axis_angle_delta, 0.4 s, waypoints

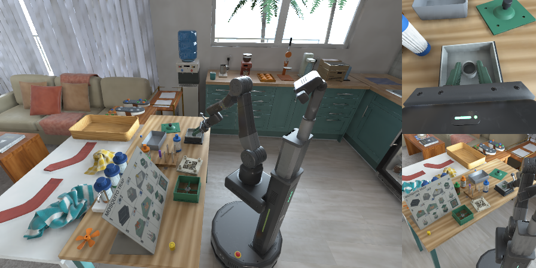R 574 60 61, 56 52 -65, 68 -73 0, 32. Base. Camera -425 845 876, 64 -55 -55, -65 -76 0

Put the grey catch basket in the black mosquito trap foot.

position: 0.0 0.0 -1.3; gripper: 2.7
